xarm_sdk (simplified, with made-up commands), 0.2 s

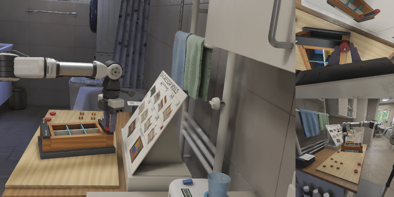R 798 -204 114, 0 0 -100, 55 -83 0, 28. Camera 760 -1424 552, 14 96 -25, 99 -13 7
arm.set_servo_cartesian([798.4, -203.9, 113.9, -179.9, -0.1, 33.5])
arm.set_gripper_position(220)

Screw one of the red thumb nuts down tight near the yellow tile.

arm.set_servo_cartesian([798.7, -203.9, 114.1, -179.9, -0.1, 33.5])
arm.set_gripper_position(296)
